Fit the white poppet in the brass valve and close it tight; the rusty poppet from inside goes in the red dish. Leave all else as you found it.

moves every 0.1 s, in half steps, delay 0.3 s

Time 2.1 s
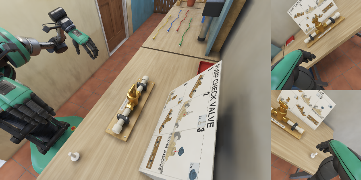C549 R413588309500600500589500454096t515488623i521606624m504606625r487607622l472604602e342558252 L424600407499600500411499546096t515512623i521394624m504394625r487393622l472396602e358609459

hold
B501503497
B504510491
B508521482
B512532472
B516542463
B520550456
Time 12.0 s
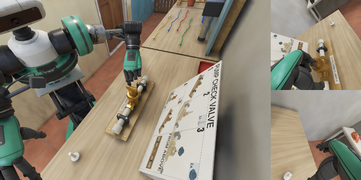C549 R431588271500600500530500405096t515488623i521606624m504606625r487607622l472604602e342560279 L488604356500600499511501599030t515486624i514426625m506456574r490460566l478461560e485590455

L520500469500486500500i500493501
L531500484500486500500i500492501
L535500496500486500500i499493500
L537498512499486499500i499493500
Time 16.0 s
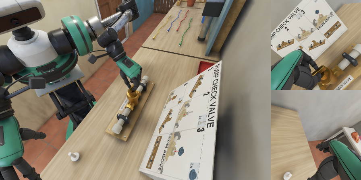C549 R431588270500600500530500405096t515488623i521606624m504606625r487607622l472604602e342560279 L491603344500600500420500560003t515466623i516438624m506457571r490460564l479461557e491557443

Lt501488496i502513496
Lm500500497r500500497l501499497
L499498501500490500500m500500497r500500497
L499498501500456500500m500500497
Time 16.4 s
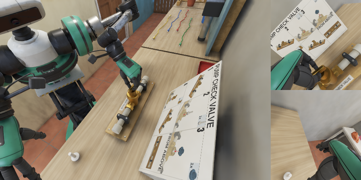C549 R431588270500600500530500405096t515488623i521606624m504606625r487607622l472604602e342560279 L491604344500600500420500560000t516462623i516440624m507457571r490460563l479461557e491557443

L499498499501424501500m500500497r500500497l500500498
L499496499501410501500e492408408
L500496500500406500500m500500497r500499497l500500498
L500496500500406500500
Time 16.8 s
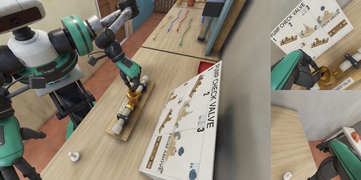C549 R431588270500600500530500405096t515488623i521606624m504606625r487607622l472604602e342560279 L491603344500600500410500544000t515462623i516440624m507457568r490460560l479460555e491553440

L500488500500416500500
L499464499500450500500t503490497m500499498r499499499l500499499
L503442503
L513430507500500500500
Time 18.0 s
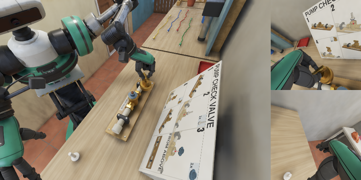C549 R431588270500600500530500405096t515488623i521606624m504606625r487607622l472604602e342560279 L509596351499600500401499485000t516462623i516440624m507455562r490458556l478458551e489542431

L556566527499524499500
L536552518499516499500
L520542509
L507538502
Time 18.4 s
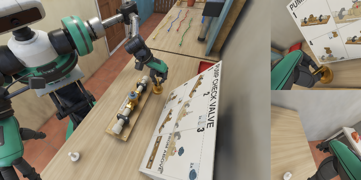C549 R431588270500600500530500405096t515488623i521606624m504606625r487607622l472604602e342560279 L524613357499600500400499507000t516462623i516440624m507455562r490458556l478458551e492561444

L501532499
L500520500
hold
hold
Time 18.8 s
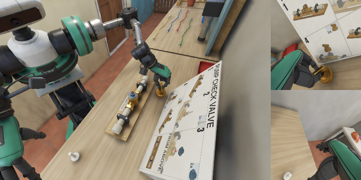C549 R431588270500600500530500405096t515488623i521606624m504606625r487607622l472604602e342560279 L528622359500600500401500511000t516462623i516440624m507455562r490458556l478458551e491568447

hold
Lt500493498i501508498
L499500501t500498500i500502500
Lt500501500i500499500
L499494501t500502500i500499500
L497474500t500502500i500498500
L492450497t500503500i500498500
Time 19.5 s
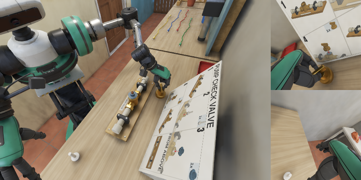C549 R431588270500600500530500405096t515488623i521606624m504606625r487607622l472604602e342560279 L528623359500600500401500511001t516462624i515439625m507455562r490458556l478458551e491569447

L472440488t500510500i500493500m500500502r500501502l500501501
L448442478t500513500i500491500m500503504r500503503l500500503
L421446465m500502508r500501506l500501503e505442470
L403450457t499507500m500502508r500501504l501502506
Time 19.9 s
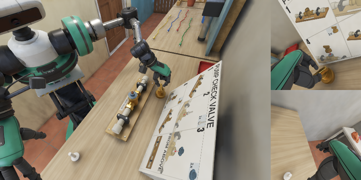C549 R431588270500600500530500405096t515488623i521606624m504606625r487607622l472604602e342560279 L527617359500600500401500511005t516465624i516436625m507455562r490458556l478458551e491568447

L391456453t499503501m499500506r500500503
L392462454m499499504r500500502l500500503
L402482458r500500502l500500502
L420504466m500499502r500500502
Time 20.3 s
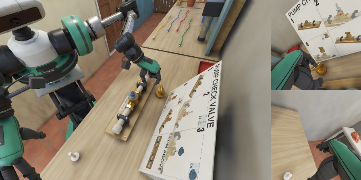C549 R431588270500600500530500405096t515488623i521606624m504606625r487607622l472604602e342560279 L511606352501600500401501511020t516477624i515428625m507457571r490460562l478460556e492557442

L449526479r500500502
L476540490r500500502l501500501
L493548498r500500502
L497546500
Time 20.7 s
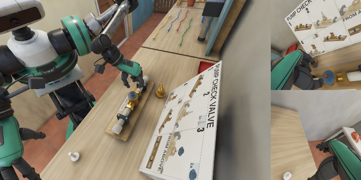C549 R431588270500600500530500405096t515488623i521606624m504606625r487607622l472604602e342560279 L492604345501600500401501511022t515479625i516428625m506457574r490460564l478461559e490542430

L500528500
hold
L500500500
hold
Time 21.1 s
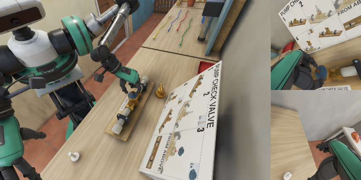C549 R431588270500600500530500405096t515488623i521606624m504606625r487607622l472604602e342560279 L491613344500600500401500511022t515479625i516428625m506456574r490460566l479461560e491542426

hold
Lt500494500i499503501
hold
Lt500494500i500504500
Lt500495500i500507500
Lt500495500i500507500
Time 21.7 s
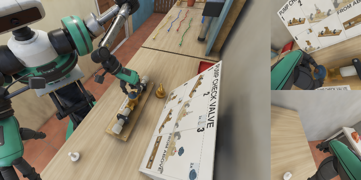C549 R431588270500600500530500405096t515488623i521606624m504606625r487607622l472604602e342560279 L491614344500600500401500511019t515476625i515428626m506456574r490460566l479461560e491542425

Lt500495500i500506500
Lt500495500i500502499
Lt500498499i501506499
Lt500494498i501510498m500500498r500500498l500500499
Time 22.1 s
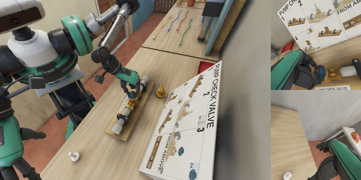C549 R431588270500600500530500405096t515488623i521606624m504606625r487607622l472604602e342560279 L491613344500600500401500511010t515470625i515434626m506456574r490460566l479461560e491542425

Lt501492497i502513497m500500497r500500497l500500497
L500486500m500500497
L499462501m500500497r500500497
L501440499t500491497m500500497r500500497l501499498
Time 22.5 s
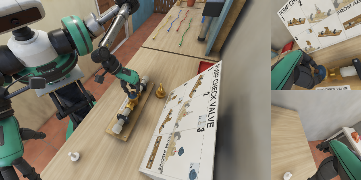C549 R431588270500600500530500405096t515488623i521606624m504606625r487607622l472604602e342560279 L491613344500600500401500511008t515469625i515435626m506456573r490460565l479461559e491542425

L503432494t501492498i501508498m500500497l501499498e494492511
L519444479t500495499i500505499m500500497r500500497l500500498e496490493
L543470456t501495499m500500497r500499498l500500498
L558510442t501494499m500500499
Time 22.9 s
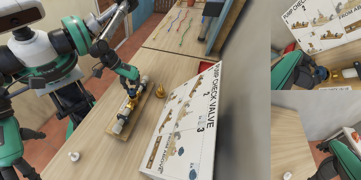C549 R431588270500600500530500405096t515488623i521606624m504606625r487607622l472604602e342560279 L491605344500600500401500511008t515470624i516437626m506456570r490460561l479460556e490541427

L559552440r500499500
L553582449
L546596456t501492498i501507498
L539592463t501491498i501508498m500500499r499499499
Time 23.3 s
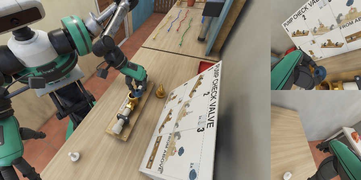C549 R431588270500600500530500405096t515488623i521606624m504606625r487607622l472604602e342560279 L499602335500600501401500511009t515470625i515436626m506456567r490459559l479460554e489538422

L532580470i501509497m500500498l500499499
L523562478t502490497i502510497m500500497r500499498
L513550488r500499498l500499498
L506540494i501509498m500499498r500499498
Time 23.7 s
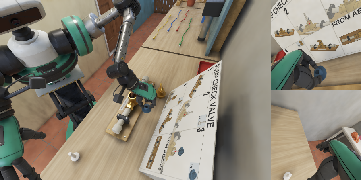C549 R431588270500600500530500405096t515488623i521606624m504606625r487607622l472604602e342560279 L508620326500600501401500511008t515470625i515436626m506456567r490459559l479460554e491542410

L501538499t501492498i501508498
L500528500t500495499i500505499m500499500
Lm500501502r500500502l501501502
L500502500t501495499m500501503r500501503
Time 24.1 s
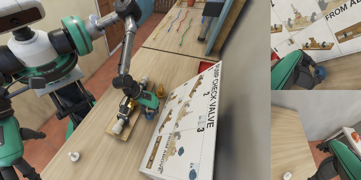C549 R431588270500600500530500405096t515488623i521606624m504606625r487607622l472604602e342560279 L511630323500600500401500511008t516469624i515436626m506455564r490458557l478458552e492545403

Lt501494499m500501503
hold
Lt501496499i501504499l500500501
Lt500499500i500501500m500500499l500500501
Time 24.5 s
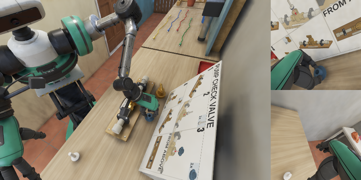C549 R431588270500600500530500405096t515488623i521606624m504606625r487607622l472604602e342560279 L511632323500600500401500511009t515470624i515436626m507456566r490458559l479459553e493546402

L500500500t500501500i500499500r500500499l500500499
L500498500t500501500i500499500l500500499
L500494500t500502500i500498500
L499474501t500503500i499497500
L497450503t500506500i499494500m500500501r500500501l501500501
L488432511t500506500i500494500m500500502r500501504l501501503
L478426524i500496499l500501504
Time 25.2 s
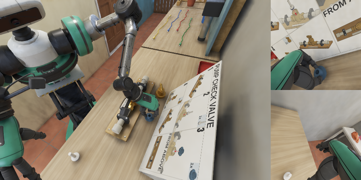C549 R431588270500600500530500405096t515488623i521606624m504606625r487607622l472604602e342560279 L511632323500600500401500511012t515472625i515434626m507456566r490459559l478460553e493546402

L465416536m500500502r500501504l500501504
L454410547m500500506r500500503l500500503e490482565
L444416557e492490569
L437432564m500500502r500500502l500500502
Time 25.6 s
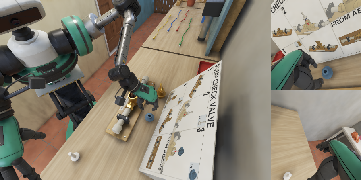C549 R431588270500600500530500405096t515488623i521606624m504606625r487607622l472604602e342560279 L508618326500600500401500511020t515478625i515428626m507456568r490460562l479461556e491542408

L439464561m499500502
L447498551
L465528533
L484542515m500500501
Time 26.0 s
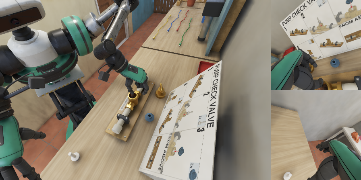C549 R431588270500600500530500405096t515488623i521606624m504606625r487607622l472604602e342560279 L497603338501600499401501511021t515478625i515428625m507456572r490460565l479461559e490539422

L496548504i500501500
L499546501
L499528501
L499510501
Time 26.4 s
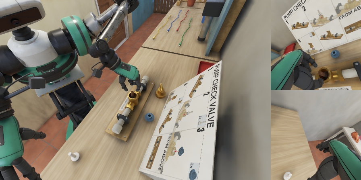C549 R431588270500600500530500405096t515488623i521606624m504606625r487607622l472604602e342560279 L491608344501600500401501511021t515478625i515427625m506457574r490460566l478461560e490541427

hold
hold
hold
Lt500494500i500505500
hold
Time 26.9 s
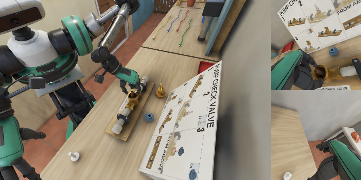C549 R431588270500600500530500405096t515488623i521606624m504606625r487607622l472604602e342560279 L491613344500600500401500511021t515478625i515428625m506457574r490460566l478461560e491542425

Lt500494500i500505500
Lt500495500i500505500
Lt500495500i500505500
Lt500495500i500505500
Lt500495500i500505500
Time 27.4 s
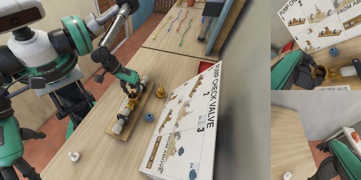C549 R431588270500600500530500405096t515488623i521606624m504606625r487607622l472604602e342560279 L491613344500600500401500511013t515472625i515432625m506457574r490460566l478461560e491542425

Lt500495500i501505500
Lt500495500i501505500
Lt500495500i501506500
Lt500498499i500502499
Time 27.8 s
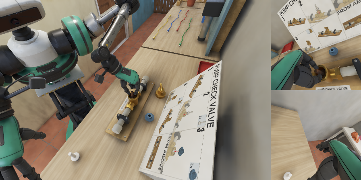C549 R431588270500600500530500405096t515488623i521606624m504606625r487607622l472604602e342560279 L491613344500600500401500511004t515466625i515438626m506457574r490460566l478461560e491542425

Lt501494498i501507498m500500499r500500499l501500499
Lt501491496i501509496m500500497r500500497l501500497
hold
L500484500t500490497i501509497m500500497r500500497
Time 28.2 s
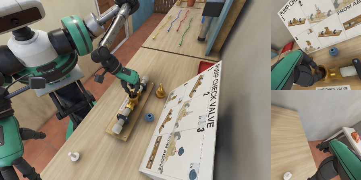C549 R431588270500600500530500405096t515488623i521606624m504606625r487607622l472604602e342560279 L491613344500600500401500511001t515464625i516441626m506457574r490460566l478461560e491542425

L500456500m500500497r500500497l501500497
L504434501m500500497
L510426504t501491497m500500497r500500497
L531440515m500500497r500500497l500500498
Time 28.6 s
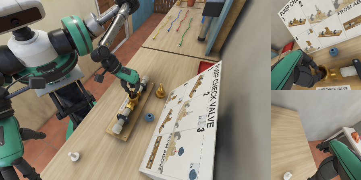C549 R431588270500600500530500405096t515488623i521606624m504606625r487607622l472604602e342560279 L491611344500600500401500511000t515463624i516441625m506456571r490460562l479461557e491542426

L562464530
L594486543m500500497r500499498l500500498e510568562
L611496552
L618500556m500500497r499499499l500499499
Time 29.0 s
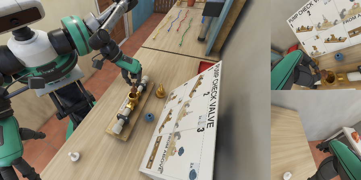C549 R431588270500600500530500405096t515488623i521606624m504606625r487607622l472604602e342560279 L495598346500600500401500511000t515463624i516441625m506456567r491460559l479461554e489541431

L619500555
L619500555m500499498r499499499l500499499
L619500555
L619500558
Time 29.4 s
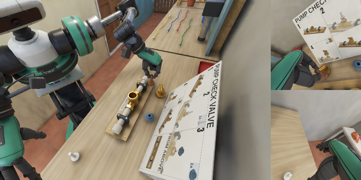C549 R431588270500600500530500405096t515488623i521606624m504606625r487607622l472604602e342560279 L517598355499600500401499512000t515463624i516441625m506456564r490459557l479460552e491556443

L621500556r500499499l500499499
L621498556
L619498555501500496500
L619498555
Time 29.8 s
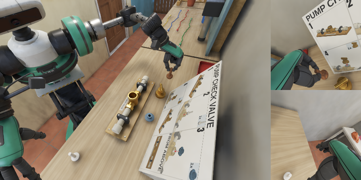C549 R431588270500600500530500405096t515488623i521606624m504606625r487607622l472604602e342560279 L541598366499600500401499512000t515463624i516441625m506455563r490458557l479459552e490567448

L619498555
L619502555
L618512553500498497500e517464451
L611528549
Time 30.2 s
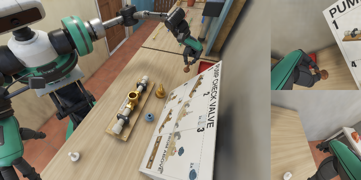C549 R431588270500600500530500405096t515488623i521606624m504606625r487607622l472604602e342560279 L566598376499600500401499512000t515463624i516441625m506455563r490458556l478459551e491565447

L598550542
L579558533501500496500
L553552521
L531536509
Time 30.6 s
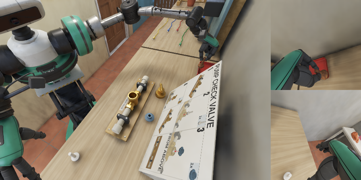C549 R431588270500600500530500405096t515488623i521606624m504606625r487607622l472604602e342560279 L588602386498600500401498511000t515463624i516441625m506455563r490458556l478459551e493558438

L513516502
hold
hold
hold
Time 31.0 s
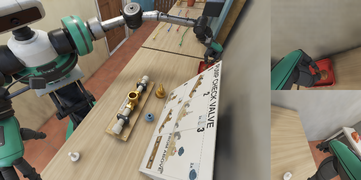C549 R431588270500600500530500405096t515488623i521606624m504606625r487607622l472604602e342560279 L598612390499600500401499511000t515463624i516441625m506455563r490458556l478459551e497560428

L507516510
L514532520
L510544519
L504544507
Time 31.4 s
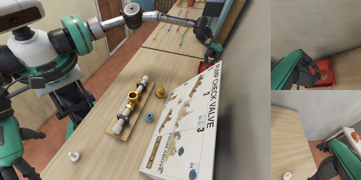C549 R431588270500600500530500405096t515488623i521606624m504606625r487607622l472604602e342560279 L598612390500600500401500511000t515463624i516441625m506455563r490458556l478459551e497560427

L500538500
L500530500
L500516500
hold
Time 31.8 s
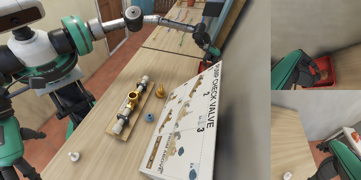C549 R431588270500600500530500405096t515488623i521606624m504606625r487607622l472604602e342560279 L600621393500600500401500511000t515463624i516441625m506455563r490458556l478459551e497563426

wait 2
Lt501496499i501505499
L500498500t501500500i500501500
L500496500t500501500i500499500
L500492500t500502500i500498500
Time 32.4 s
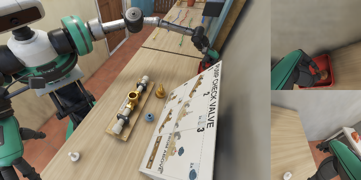C549 R431588270500600500530500405096t515488623i521606624m504606625r487607622l472604602e342560279 L600624393500600500401500511000t515463624i516441625m506455563r490458556l478459551e498564426

L499472499t500502500i500498500
L494450497t500503500i500497500
L478442488t500509500i499492500m500502503r500500503l500500502
L458450477t500514500i499487500m500503505r500501504l500501503
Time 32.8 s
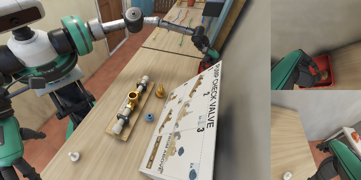C549 R431588270500600500530500405096t515488623i521606624m504606625r487607622l472604602e342560279 L600623393500600500401500511003t515465624i516440626m506455563r490458556l478459551e498564426

L430462459499500501500i499490500m500501507r500502508l501502506
L409472446
L398474437m500499506l500500503
L394476436r500500502l500500502
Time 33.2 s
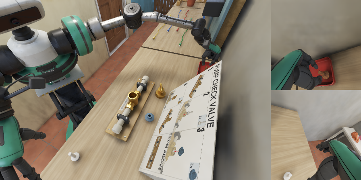C549 R431588270500600500530500405096t515488623i521606624m504606625r487607622l472604602e342560279 L596614390500600500401500511013t515473624i515432626m506457565r490458558l478459553e496560431

L392476434m500500502r500500502l500500502
L392476434m500500502
L392474434
L392474434l501500501
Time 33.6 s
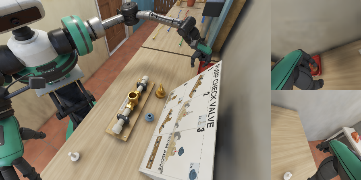C549 R431588270500600500530500405096t515488623i521606624m504606625r487607622l472604602e342560279 L577608379501600500401501511024t515480624i515426626m506457573r490460564l478460557e492562443

L392474434e502482490
L392478434e502472484
L395486437
L404490440
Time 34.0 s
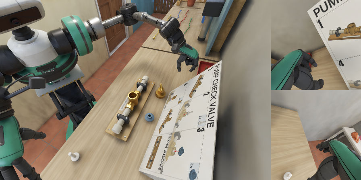C549 R431588270500600500530500405096t515488623i521606624m504606625r487607622l472604602e342560279 L555603367501600500401501511024t515480624i515426626m506457574r490460566l479461559e491563446

L426504455
L450514471
L476514487
hold
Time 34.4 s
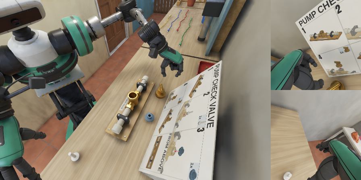C549 R431588270500600500530500405096t515488623i521606624m504606625r487607622l472604602e342560279 L534599355501600500401501511024t515480624i515426626m506457574r490460566l479461559e491556442

L497500500499502501500
hold
hold
L500500500 B500497500
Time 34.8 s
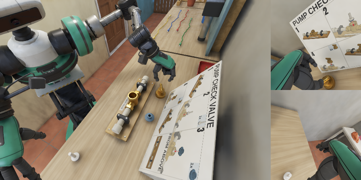C549 R431588270500600500530500405096t515488623i521606624m504606625r487607622l472604602e342560279 L528601351500600501401500511024t515480624i515426626m506457574r490460566l479461559e491553439

B501486500
B503471500
B504456501
B505446501
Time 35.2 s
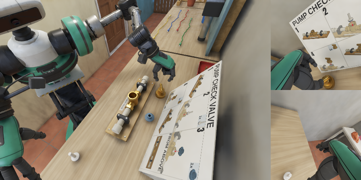C549 R431588270500600500530500405096t515488623i521606624m504606625r487607622l472604602e341560279 L527601351500600500401500512024t515480624i515426626m506457574r490460566l479461559e491553439

B505440501
B505440501
B505444501
B504452500
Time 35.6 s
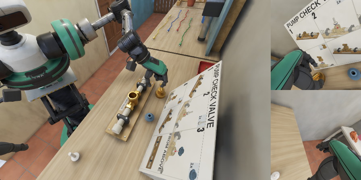C549 R419588260500600500531500405096t515488623i521606624m504606625r487607622l472604602e330560269 L516601341500600500401500512024t515480624i515426626m506457574r490460566l479461559e479553429

B503464500
R503500503500500500500 B502480500
hold
hold
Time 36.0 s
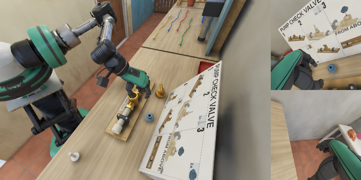C549 R401588245500600500531500405096t515488623i521606624m504606625r487607622l472604602e312560254 L498601326500600500401500512024t515480624i515426626m506457574r490460566l479461559e462553415

hold
hold
hold
hold
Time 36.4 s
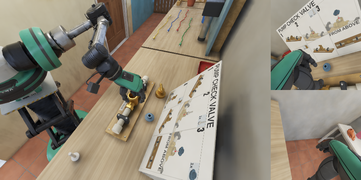C549 R398588242500600500531500405096t515488623i521606624m504606625r487607622l472604602e308560251 L494601323500600500401500511024t515480624i515426626m506457574r490460566l479461559e458553411

R501498501
hold
hold
hold
